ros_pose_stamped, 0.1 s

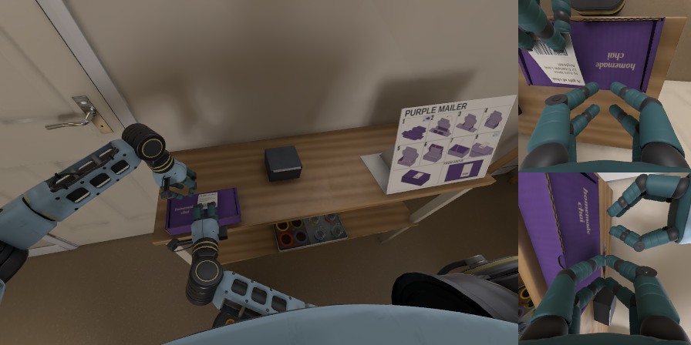R 417 84 896, 93 0 -36, 36 0 93, 0, tips 18 -5 131, 19 8 131, -19 6 130, -19 -6 131. L 496 150 896, 3 -11 -99, -1 99 -11, 14, tips 19 15 131, 19 -15 131, -19 -15 131, -19 15 131. Base. Head -11 53. Camera 125 -12 1424, 59 -12 -80, -20 -98 0
right_pose: {position: {x: 0.4168, y: 0.0836, z: 0.8961}, orientation: {x: 0.580, y: 0.584, z: 0.401, w: 0.401}}
right_gripper: {position: 0.0000}
right_thumb: {thumb_x: 0.0185, thumb_y: -0.0052, thumb_z: 0.1310}
right_index: {index_x: 0.0186, index_y: 0.0076, index_z: 0.1308}
right_middle: {middle_x: -0.0186, middle_y: 0.0065, middle_z: 0.1303}
right_ring: {ring_x: -0.0186, ring_y: -0.0065, ring_z: 0.1307}
left_pose: {position: {x: 0.4962, y: 0.1501, z: 0.8958}, orientation: {x: -0.004, y: 0.998, z: -0.056, w: 0.017}}
left_gripper: {position: 0.0140}
left_thumb: {thumb_x: 0.0189, thumb_y: 0.0150, thumb_z: 0.1313}
left_index: {index_x: 0.0186, index_y: -0.0152, index_z: 0.1312}
left_middle: {middle_x: -0.0186, middle_y: -0.0150, middle_z: 0.1312}
left_ring: {ring_x: -0.0186, ring_y: 0.0147, ring_z: 0.1312}
base: {forward: 0.0000, left: 0.0000, turn_left: 0.000}
head: {pan: -0.201, tilt: 0.921}

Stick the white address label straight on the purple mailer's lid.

right_pose: {position: {x: 0.4192, y: 0.0827, z: 0.8822}, orientation: {x: 0.608, y: 0.611, z: 0.359, w: 0.358}}
right_gripper: {position: 0.0001}
right_thumb: {thumb_x: 0.0185, thumb_y: -0.0020, thumb_z: 0.1297}
right_index: {index_x: 0.0186, index_y: 0.0021, index_z: 0.1278}
right_middle: {middle_x: -0.0186, middle_y: 0.0010, middle_z: 0.1279}
right_ring: {ring_x: -0.0186, ring_y: -0.0007, ring_z: 0.1280}
left_pose: {position: {x: 0.4952, y: 0.1110, z: 0.8918}, orientation: {x: -0.004, y: 1.000, z: -0.014, w: 0.003}}
left_thumb: {thumb_x: 0.0189, thumb_y: 0.0152, thumb_z: 0.1313}
left_index: {index_x: 0.0186, index_y: -0.0155, index_z: 0.1317}
left_middle: {middle_x: -0.0186, middle_y: -0.0150, middle_z: 0.1317}
left_ring: {ring_x: -0.0186, ring_y: 0.0150, ring_z: 0.1313}
base: {forward: 0.0001, left: -0.0001, turn_left: 0.000}
